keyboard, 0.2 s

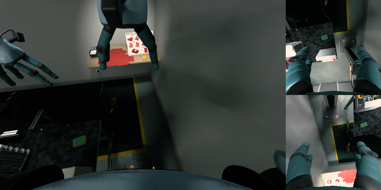R -34 140 221, 0 100 0, -100 0 0, 112, tips 19 -66 131, 19 66 131, -19 66 131, -19 -66 131. L -401 239 259, 0 100 0, 100 0 0, 112, tips 19 66 131, 19 -66 131, -19 -66 131, -19 66 131. Base. Head 0 52. Camera 801, 0 79 61, 100 0 0

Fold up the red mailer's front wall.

R> s1 L> s1 B 46 1 0.7
